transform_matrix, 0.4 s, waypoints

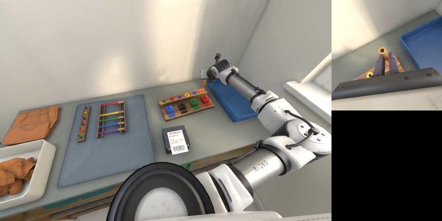R 869 -297 987, 70 -6 -71, -8 -100 1, 11. Base. Camera 246 -6 1463, 62 -5 -78, -7 -100 0
matrix: 0.706 -0.082 0.704 0.869 -0.052 -0.997 -0.064 -0.297 0.706 0.009 -0.708 0.987; gripper: 0.011
base: 0.000 0.000 0.000

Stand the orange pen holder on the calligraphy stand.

matrix: 0.699 -0.077 0.711 0.870 -0.047 -0.997 -0.061 -0.299 0.713 0.009 -0.701 0.976; gripper: 0.000
